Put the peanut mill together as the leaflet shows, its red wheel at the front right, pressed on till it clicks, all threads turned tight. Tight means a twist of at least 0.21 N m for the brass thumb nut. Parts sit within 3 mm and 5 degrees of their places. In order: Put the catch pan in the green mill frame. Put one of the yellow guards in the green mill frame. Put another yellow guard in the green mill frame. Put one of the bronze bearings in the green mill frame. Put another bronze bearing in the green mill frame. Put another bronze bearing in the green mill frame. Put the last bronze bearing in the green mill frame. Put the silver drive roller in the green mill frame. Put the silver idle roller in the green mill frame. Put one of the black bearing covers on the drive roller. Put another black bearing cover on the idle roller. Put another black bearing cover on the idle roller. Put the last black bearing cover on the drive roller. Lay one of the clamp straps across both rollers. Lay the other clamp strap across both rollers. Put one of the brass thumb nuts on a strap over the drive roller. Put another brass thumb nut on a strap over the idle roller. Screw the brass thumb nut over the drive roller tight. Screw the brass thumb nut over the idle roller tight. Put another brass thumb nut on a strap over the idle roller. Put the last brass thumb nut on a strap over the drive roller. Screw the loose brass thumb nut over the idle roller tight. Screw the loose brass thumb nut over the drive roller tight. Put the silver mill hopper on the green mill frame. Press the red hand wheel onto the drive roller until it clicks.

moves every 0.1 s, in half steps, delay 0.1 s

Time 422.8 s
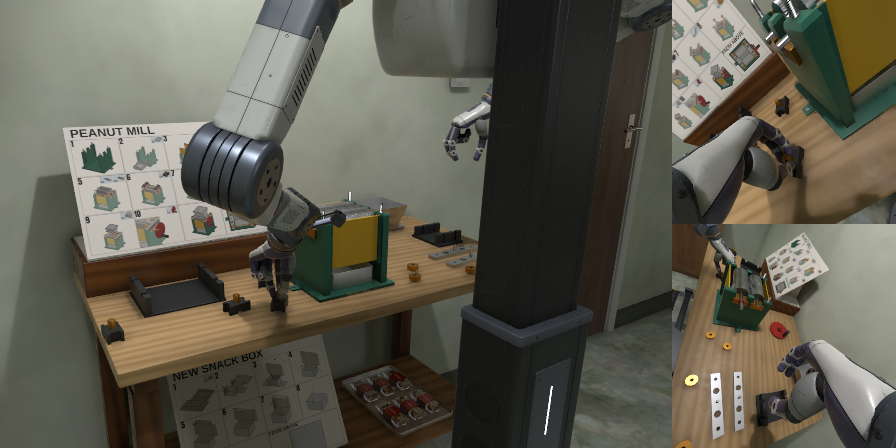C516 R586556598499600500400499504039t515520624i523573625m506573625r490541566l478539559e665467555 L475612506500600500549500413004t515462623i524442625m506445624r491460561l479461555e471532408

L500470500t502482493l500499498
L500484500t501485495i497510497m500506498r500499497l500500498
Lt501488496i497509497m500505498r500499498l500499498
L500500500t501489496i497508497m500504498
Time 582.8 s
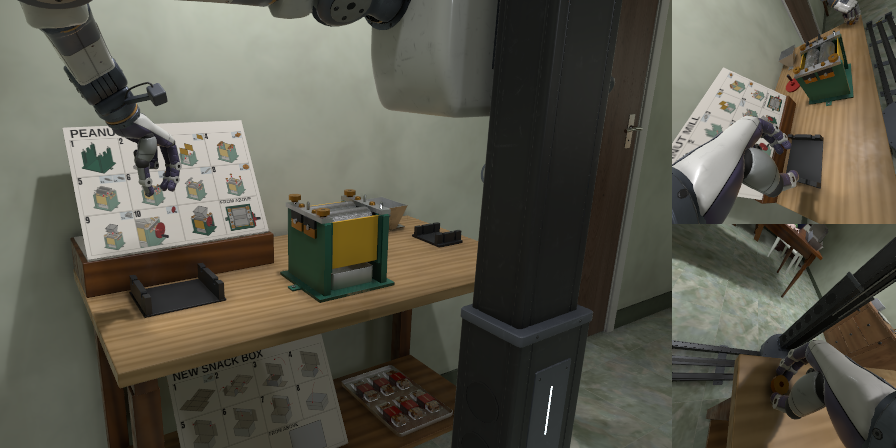C516 R616619583500600500503500400023t515526625i524565625m506564626r490541566l478539559e642509568 L422556493500600500462500408033t515477625i524429625m506429625r490460566l479461559e429474400

Ri500495500m500501500
Rt501507498i500498499m500496498
Rt501513497i499497498m500493498r500500497l501501498
Rt501510498i499498499m500495499
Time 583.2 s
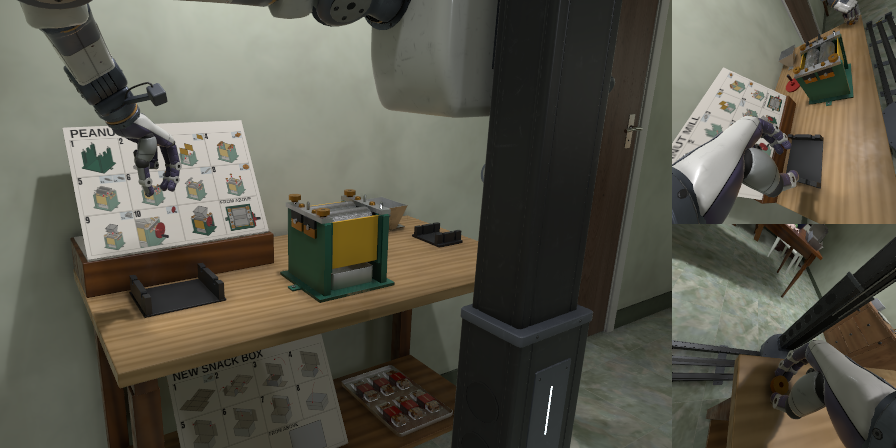C516 R616619583500600500503500400021t515527624i524564626m506563625r490541565l478539559e642509568 L422556493500600500462500408033t515477625i524429625m506429625r490460566l479461559e429474400

R500492500t501510498i499496499r500500497l501501497
R500478500t501511497i499495498m500495498r500500497
R500466500i499494498m500494497l501500498
R500462500r500500497l500500498
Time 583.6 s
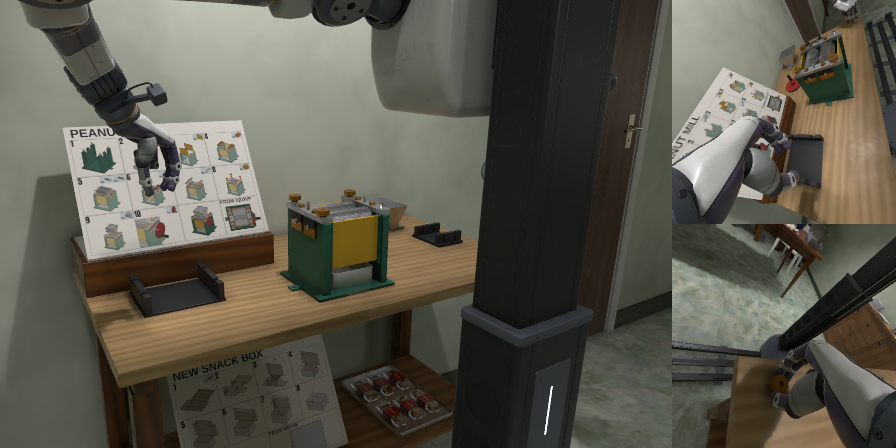C516 R616615583500600500503500400021t515528624i524564625m506563625r490541561l479540556e644506567 L422556493500600500462500408033t515477625i524429625m506429625r490460566l479461559e429474400

R500470500l500500498
R500484500r500501497l500500498
hold
Rr500501497l500501498
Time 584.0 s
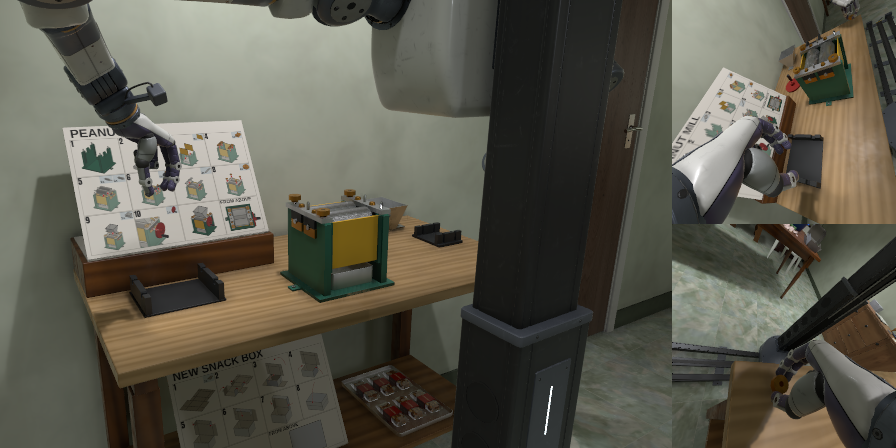C516 R616611583500600500503500400021t515528624i523564625m507563625r490541559l479540554e646504567 L422556493500600500462500408033t515477625i524429625m506429625r490460566l479461559e429474400

hold
R497500499 L503500501t500503500i500498500m500498500
R486492493498498501500r500501499l500501499e496492506 L512502512500496500500
R467484486499494503500 L526504528500494500500t500502500i500498500
R444470477501488502500 L546510549500490500500
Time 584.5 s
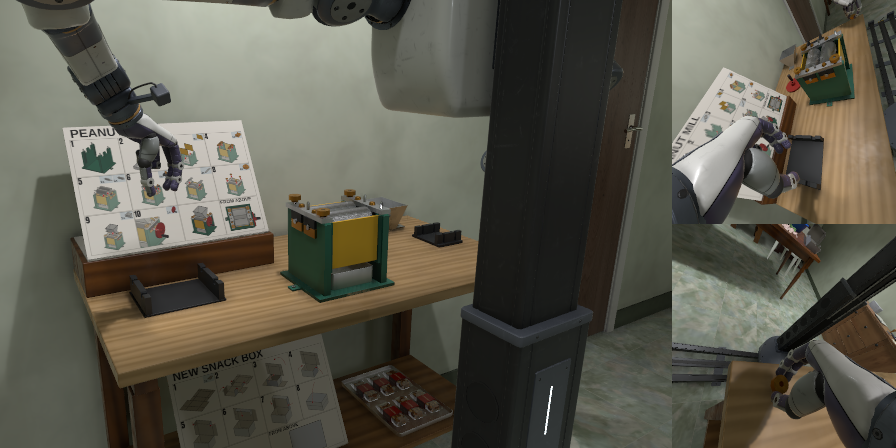C516 R613610582500600500505500400021t515528624i523564625m507563625r490542556l478542551e646502568 L424556495500600500464500407037t515480625i524427625m506427625r490460566l479461559e428475401

R423460467500484500500 L564512568500486500500
R403448456500480500500 L582516584500482500500
R390444451498476501500 L588516592501480502500
R387442450498476501500 L580514585501480502500e477552572
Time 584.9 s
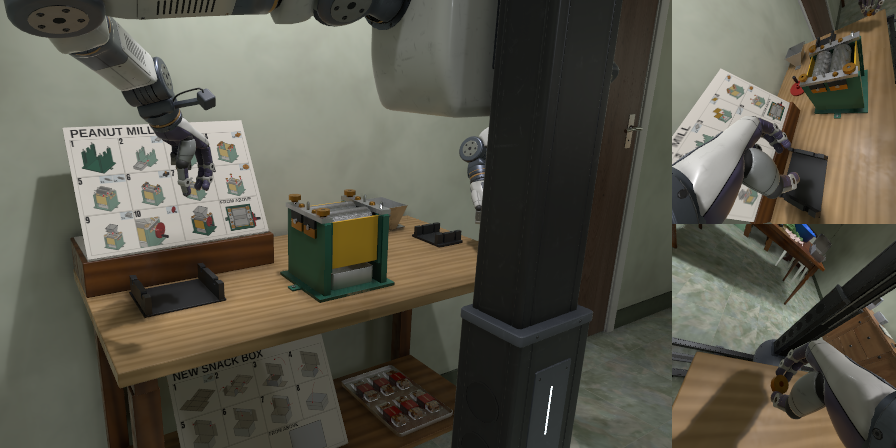C516 R598602575499600500516500401021t515528624i523564625m507563625r490542556l478542551e644501569 L437559508500600500473500404038t515480625i524427625m506427625r490460566l479461559e425482407

R391444453498476501500t501513497m499494498r500501500 L566510573502482499500
R409452460500480500500t501515496i499493498m499493497e452506526 L545508552502488499500
R429462469501484502500 L533506534500492500500
R449472475498490501500t501516496i499492498m500492497 L525504522500494500500
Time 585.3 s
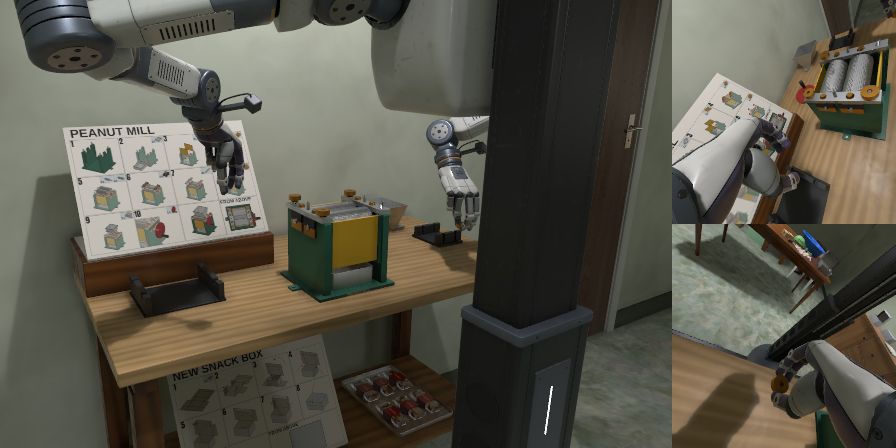C516 R578592567499600500531500405020t515528624i523564625m506563625r490543556l478542551e636503574 L449561521500600500483500402038t515480625i524427625m506427625r490460566l479461559e422491420

R463480482498492501500t501511498i500495499m500495499 L526504523500494500500
R469484485498494501500 L539508537500490500500
R467484486500492500500t501511497m500494498 L555510559500488500500
R449474479500490500500 L573514579500484500500
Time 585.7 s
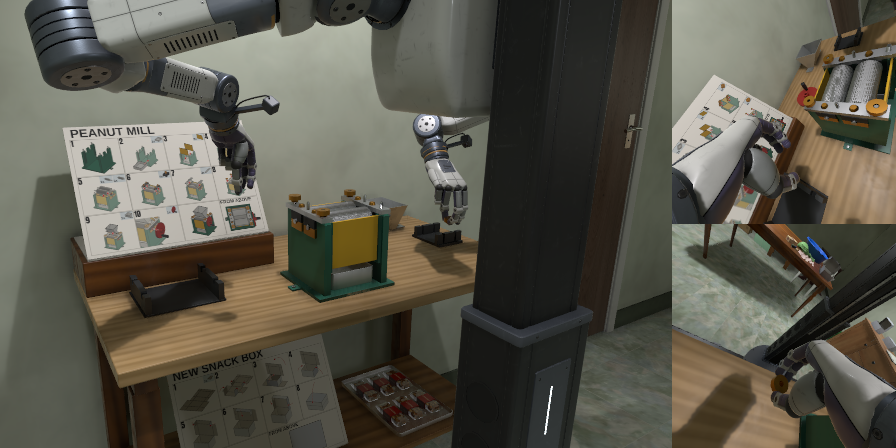C516 R570587563499600499536500407021t515528625i524565625m506563626r490543556l478542551e630504577 L456562527500600500488500401038t515480625i524427625m506427625r490460566l479461559e422497427

R430464470499484503500 L585516591501480502500
R408452461498480501500 L583516587501480502500e529572617
R393446452498478501500e395508525 L577514579500482500500
R385440449500476500500 L556510560500486500500
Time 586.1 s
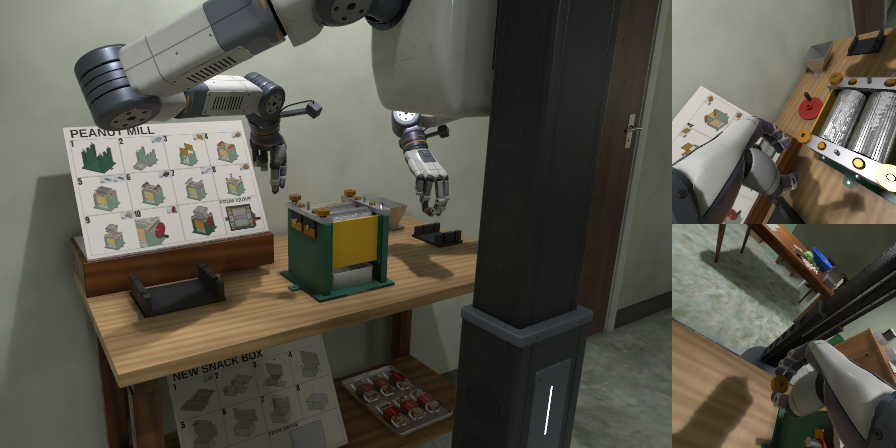C516 R555580556498600499547500412020t515528624i524565625m506563626r490543556l478542551e620507580 L472565545500600500501500400038t515480625i524427625m506427625r490460566l479461559e425511447

R390442451500476500500 L538508540500490500500
R401448455500478500500 L520504520
R417458461499482503500
R444482473499488503500
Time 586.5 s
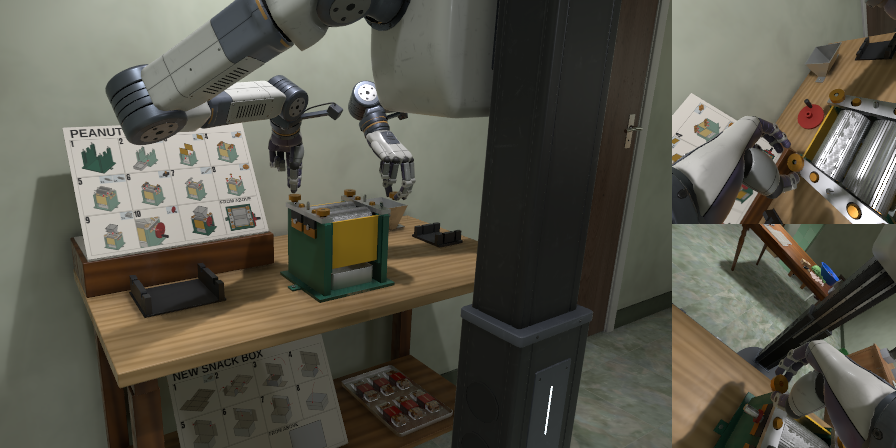C516 R534569547498600498560500420021t515528624i524565625m506563626r490543556l478542551e596507583 L479567552500600499507499400038t515480625i524427625m506427625r490460566l479461559e431518460

R469504485500494500500
hold
R497506499
hold
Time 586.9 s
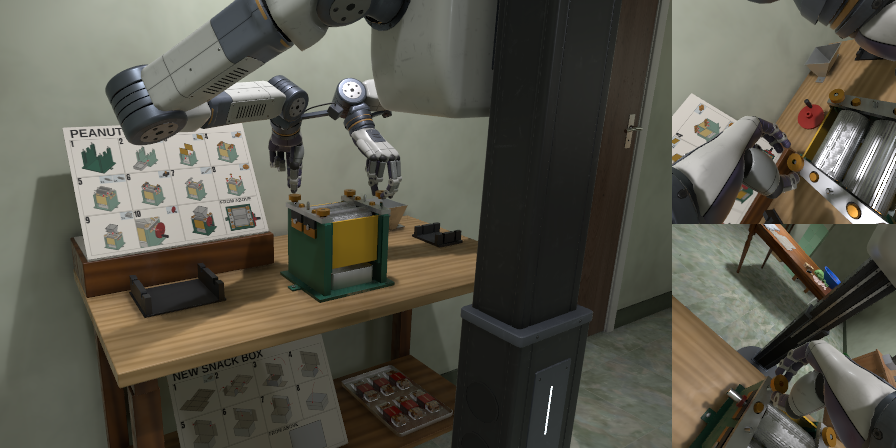C516 R528568544498600498564500423021t515528624i524565625m506563626r490543556l478542551e586509582 L479567552500600500507500400038t515480625i524427625m506427625r490460566l479461559e431518460

hold
hold
R501502502497500503500 L500510500
R502508504 L500522500
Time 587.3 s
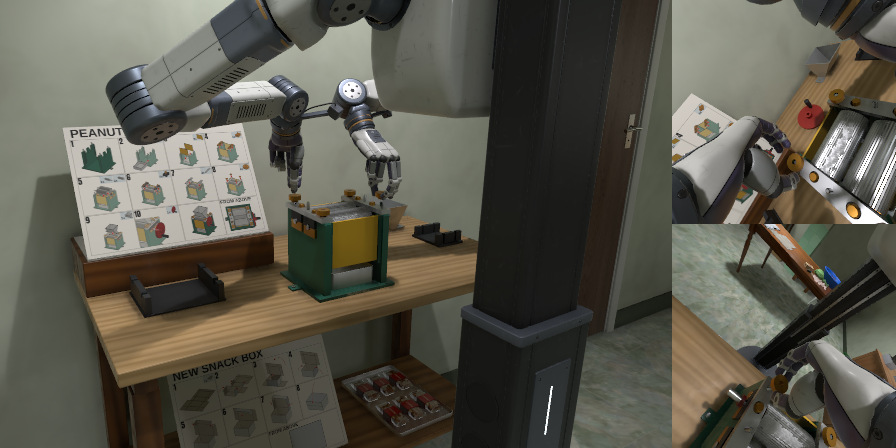C516 R528569544497600498564500423021t515528624i524565625m506563626r490543556l478542551e587509582 L479567552500600500507500400038t515480625i524427625m506427625r490460566l479461559e431518460

R502514504497498503500 L503530501
R500516500 L501526502t500494500i500505500m500505500
R499518498t501510497i498494498 L498518501
R497516499 Lt500494500i500505500m500505500
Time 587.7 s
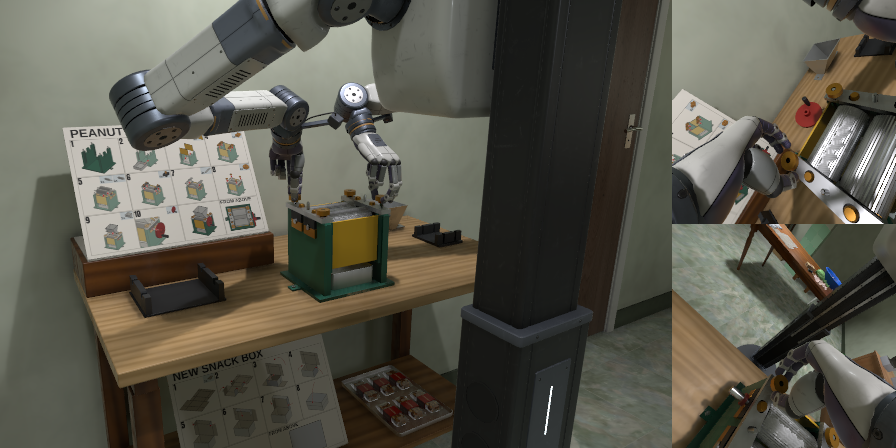C516 R528571545496600496564500423021t515528624i524565625m506563626r490543556l478542551e588510581 L479572552500600500507500400033t515477625i524429626m506429625r490460566l479461559e432520460

R498510501 L500504500t500495500i500506500m500505500
Lt500495500i500505500m500505500
Rt501512497i499493498m500493497 Lt500500499i500506500m500505500
Rt500511498i500494499m500494498 Li500501500m500502500
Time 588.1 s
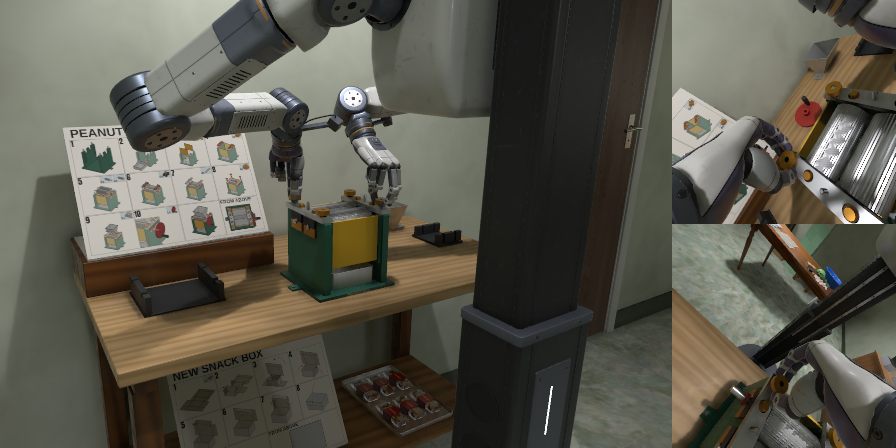C516 R528573545496600496564500423020t515528624i523564625m506562625r490543556l478542551e587511581 L479572552500600500507500400023t515474625i524435626m506436626r490460566l479461559e432520460

Lt501492498i499504499m500502499
R500500500500522500500t501515496i499492498m500492497e517496503 L499500498500522500500t501485497i499506498m500504498r500500497l500500498
R500502500500558500500t501517495i498491497m500491496 L499502498500558500500t502479495i499509497m500507497
R500500500500584500500t501518495i498491497 L500502500500586500500i499510497m500508497r500500497l501500497e464434508
R501500502498588501500t501515496i498492498 L502500499500588500500i498512497r500500497e462414528
